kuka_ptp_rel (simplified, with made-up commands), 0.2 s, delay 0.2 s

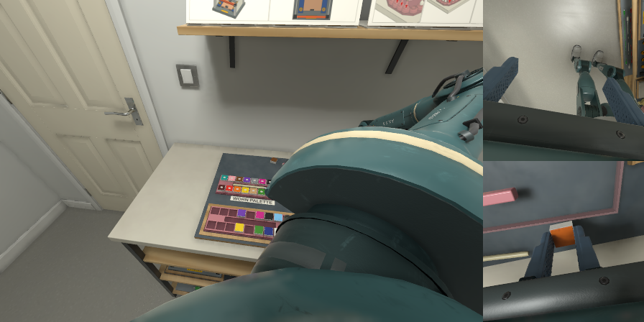R joints 61 112 -115 71 -62 48 -82, 54 -735 69, -7 -5 -100, 50 -87 1, 27. L joints -5 120 15 118 121 -83 32, 347 350 357, 0 0 -100, 0 -100 0, 110. Torso joints 494. Base. Head -52 41. Camera 81 -66 590, 47 -59 -66, -78 -62 0

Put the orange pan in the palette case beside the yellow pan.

R: PTP_REL {A1 -4.45, A2 0.11, A3 5.37, A4 9.14, A5 -6.16, A6 -0.22, A7 11.56}
R: GRIP(0.0)
L: PTP_REL {A1 -0.04, A2 0.00, A3 0.00, A4 -0.05, A5 -0.01, A6 0.01, A7 -0.04}
